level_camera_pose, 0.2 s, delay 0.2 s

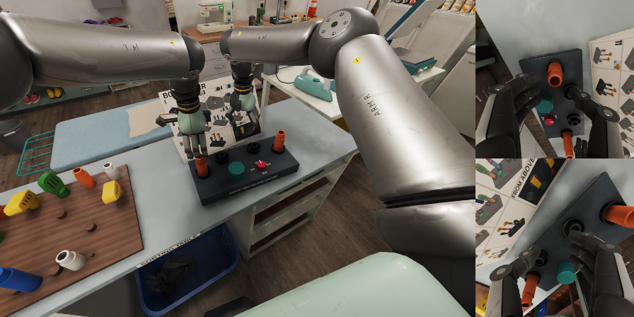R 18 451 595, 1 100 0, 95 -1 -31, 46, tips 0 -33 145, 23 31 146, 0 31 146, -23 30 146. L -131 426 448, 0 100 0, -15 0 99, 46, tips 0 33 145, 23 -30 147, 0 -31 146, -23 -30 147. Base. Camera 1477, 0 73 68, 100 0 0
R505613399501600500595499469046t500500500i500500500m500500500r500500500 L467606362500600500485500599046t500500500i500500500m500500500r500500500 B500500500

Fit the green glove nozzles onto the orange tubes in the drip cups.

Ri500499500 Lt500501500m500499500 B504536516
